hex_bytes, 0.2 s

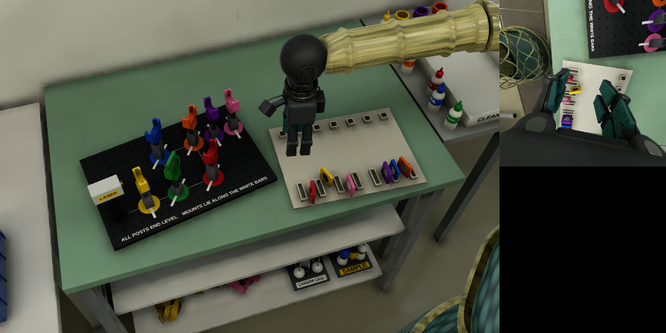R 92 861 692, 1 100 1, -7 0 100, 54. Camera 1849, -1 81 58, 100 1 0

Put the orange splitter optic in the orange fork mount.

5A581E80D7EA806722837
